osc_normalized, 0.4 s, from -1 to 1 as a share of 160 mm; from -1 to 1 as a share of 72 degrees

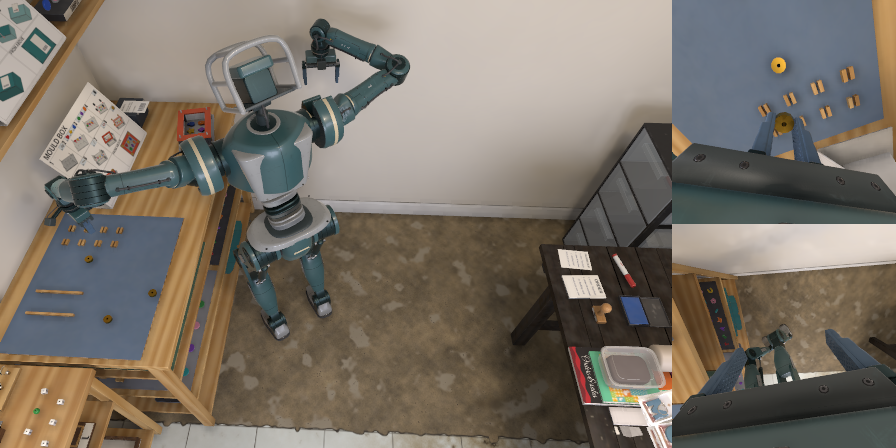R 331 -357 287, 1 1 -100, -39 -92 -1, 110. L 217 620 118, -1 0 -100, 94 34 0, 24. Base. Camera -1000 332 1402, 51 -29 -81, -49 -87 0

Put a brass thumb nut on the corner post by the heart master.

[0.000, 0.000, 0.000, 0.000, 0.000, 0.000, -1.00, 0.476, -0.583, 0.013, -0.004, -0.004, -0.182, 0.99, 0.000, 0.000, 0.000]
